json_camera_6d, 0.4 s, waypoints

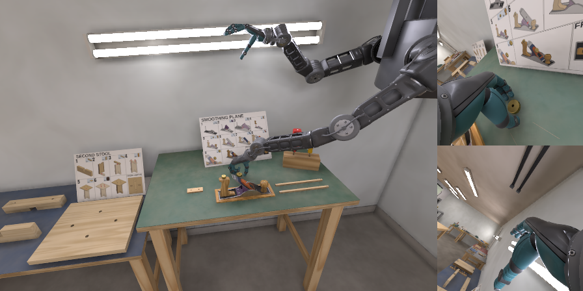R 70 -440 869, -78 59 19, -61 -66 -44, 96, tips 15 -12 123, 21 106 124, 4 106 125, -13 107 122. L 116 152 1098, 5 88 47, 91 15 -38, 45, tips 15 -17 124, 24 -76 126, 6 -77 125, -10 -40 66. Base. Camera 680, -5 -88 -47
{"right": {"position": [0.070, -0.440, 0.869], "rotation": [0.135, 0.464, -0.876, -0.608, -0.659, -0.443], "gripper": 0.096, "thumb": [0.015, -0.012, 0.123], "index": [0.021, 0.106, 0.124], "middle": [0.004, 0.106, 0.125], "ring": [-0.013, 0.107, 0.122]}, "left": {"position": [0.116, 0.152, 1.098], "rotation": [0.403, -0.453, 0.795, 0.914, 0.148, -0.378], "gripper": 0.045, "thumb": [0.015, -0.017, 0.124], "index": [0.024, -0.076, 0.126], "middle": [0.006, -0.077, 0.125], "ring": [-0.010, -0.040, 0.066]}, "base": [0.000, 0.000, 0.000]}

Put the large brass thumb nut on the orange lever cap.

{"right": {"position": [0.070, -0.440, 0.869], "rotation": [0.135, 0.464, -0.876, -0.608, -0.659, -0.443], "gripper": 0.096, "thumb": [0.015, -0.012, 0.123], "index": [0.021, 0.106, 0.124], "middle": [0.004, 0.106, 0.125], "ring": [-0.013, 0.107, 0.122]}, "left": {"position": [0.115, 0.159, 1.104], "rotation": [0.407, -0.449, 0.795, 0.912, 0.151, -0.381], "gripper": 0.045, "thumb": [0.015, -0.016, 0.124], "index": [0.024, -0.077, 0.126], "middle": [0.006, -0.077, 0.125], "ring": [-0.010, -0.040, 0.066]}, "base": [0.000, 0.000, 0.001]}
